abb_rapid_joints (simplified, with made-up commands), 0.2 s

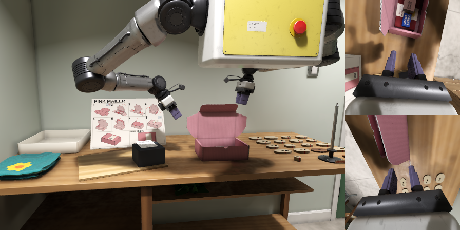R joints 76 49 -95 117 79 -70 -23, 438 -172 268, -1 20 -98, 100 2 -1, 30. L joints 38 54 -64 116 79 -58 -40, 405 169 209, 0 -57 -82, -100 -1 0, 30. Torso joints 492. Base. Camera -618 324 366, 98 -13 -15, -13 -99 1
T_ROB_R: MoveAbsJ [75.7,48.8,-95.0,116.8,79.0,-69.9,-22.6], v10, fine, tool0;
T_ROB_R: g_MoveTo 30.2;
T_ROB_L: MoveAbsJ [38.3,54.1,-63.7,116.0,78.9,-58.1,-40.4], v10, fine, tool0;
T_ROB_L: g_MoveTo 30.1;
Set_torso [492.4];
Set_base [0.0,0.0,0.0];

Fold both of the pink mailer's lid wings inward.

T_ROB_R: MoveAbsJ [68.2,56.3,-91.2,109.4,90.3,-56.0,-43.4], v300, fine, tool0;
T_ROB_L: MoveAbsJ [41.5,51.7,-62.6,110.5,82.6,-60.8,-43.8], v200, fine, tool0;
